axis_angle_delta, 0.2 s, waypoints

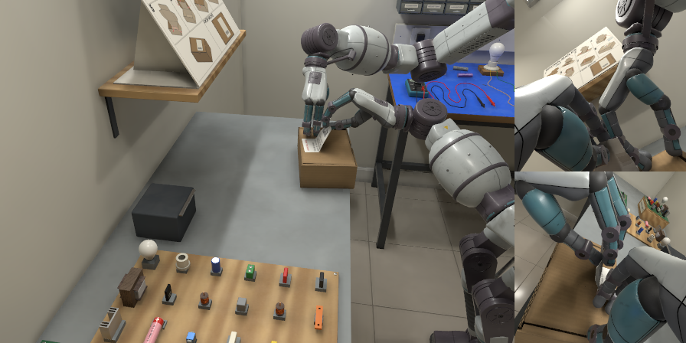R 619 -117 893, -1 0 -100, 11 99 0, 26, tips 21 35 153, 30 81 155, 6 81 154. L 580 -54 945, 82 2 -57, -57 -5 -82, 0, tips 20 -45 153, 30 -65 154, 5 -63 153. Base. Camera 580 1011 1467, 16 -82 -55, -98 -18 -1

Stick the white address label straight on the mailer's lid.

right position: -0.1 0.0 -0.2; rotation: -0.96 0.27 0.09 0.4; gripper: 2.8; thumb: 0.0 0.0 0.0; index: 0.0 0.3 0.1; middle: 0.0 0.1 0.1
left position: -0.3 0.0 2.6; rotation: -0.30 -0.94 0.16 0.2; thumb: 0.4 -0.8 -0.2; index: 0.0 0.3 -0.1; middle: 0.0 0.2 -0.1
base: 0.0 0.0 0.0
